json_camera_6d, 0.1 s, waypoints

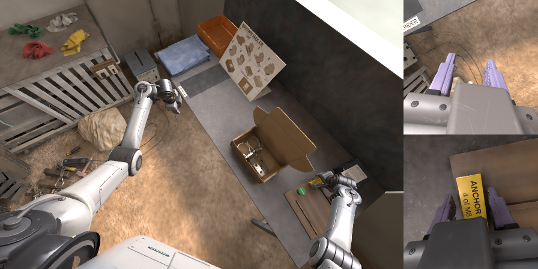R 673 256 861, 31 20 93, 41 85 -33, 54. L -137 -150 855, 11 19 98, -2 98 -19, 48. Base. Camera 1730, 0 -36 -93
{"right": {"position": [0.673, 0.256, 0.861], "rotation": [0.855, -0.486, -0.180, 0.414, 0.850, -0.325], "gripper": 0.054}, "left": {"position": [-0.137, -0.150, 0.855], "rotation": [0.994, -0.004, -0.108, -0.017, 0.982, -0.188], "gripper": 0.048}, "base": [0.000, 0.000, 0.000]}

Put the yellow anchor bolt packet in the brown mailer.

{"right": {"position": [0.673, 0.258, 0.864], "rotation": [0.863, -0.473, -0.177, 0.401, 0.855, -0.329], "gripper": 0.054}, "left": {"position": [-0.137, -0.149, 0.856], "rotation": [0.993, -0.002, -0.114, -0.020, 0.982, -0.189], "gripper": 0.048}, "base": [0.000, 0.000, 0.000]}
